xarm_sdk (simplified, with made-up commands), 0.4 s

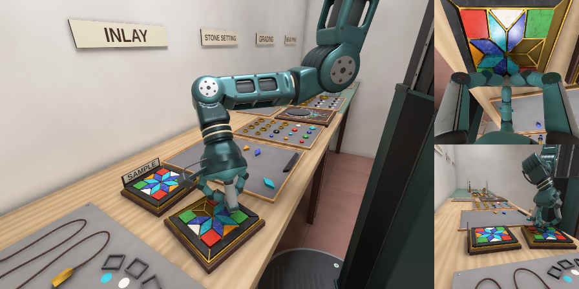R 318 171 36, -6 -9 -99, 46 -89 5, 13, tips 0 -15 136, 13 8 137, -12 7 136. Base. Camera 226 534 352, 27 -87 -41, -96 -27 -5
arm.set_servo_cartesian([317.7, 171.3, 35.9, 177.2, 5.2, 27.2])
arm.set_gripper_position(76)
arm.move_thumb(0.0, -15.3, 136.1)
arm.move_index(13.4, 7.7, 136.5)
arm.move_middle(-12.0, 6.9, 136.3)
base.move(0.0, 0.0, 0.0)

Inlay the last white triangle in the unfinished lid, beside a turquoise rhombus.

arm.set_servo_cartesian([317.8, 170.1, 28.1, 177.5, 4.5, 27.2])
arm.set_gripper_position(0)
arm.move_thumb(0.0, -10.3, 133.0)
arm.move_index(5.4, 3.7, 130.5)
arm.move_middle(-4.0, 1.9, 130.3)
base.move(-0.3, 0.0, 0.0)
